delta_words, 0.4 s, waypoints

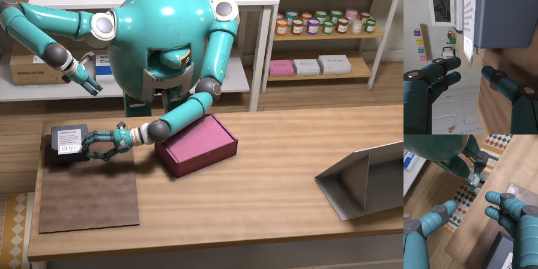R -322 1181 1555, 33 81 48, 65 17 -74, 39, tips 0 -28 145, 12 27 146, -12 28 146. L -309 1282 1337, -96 24 -16, 24 97 4, 28, tips 0 24 145, 12 -21 147, -12 -21 146. Base. Camera 1373, 3 67 74, 100 -5 0

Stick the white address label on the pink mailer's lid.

R right 0 open 1t500500500i500500500m500500500 L left 28 down 3 away 8 tipnear 1 ccw 1 tipleft 2 close 13t500494500i500508500m500508500
